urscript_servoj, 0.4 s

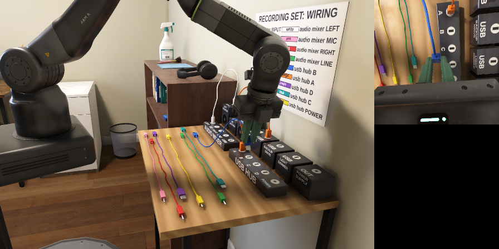R joints 40 57 62 15 68 -117, 512 -387 887, 7 26 -96, 94 -33 -1, 15. Torso joints 478. Base. Camera 19 -835 1153, 52 79 -34, 84 -55 0
servoj([0.6938, 0.9944, 1.0762, 0.2664, 1.1922, -2.0428])
rq_move(221)
set_torso([0.478])
set_base([0.000, 0.000, 0.0000])

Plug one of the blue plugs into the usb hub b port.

servoj([0.7518, 1.1799, 0.8159, 0.6509, 1.5171, -2.1526])
rq_move(255)
set_base([0.000, 0.000, -0.0001])
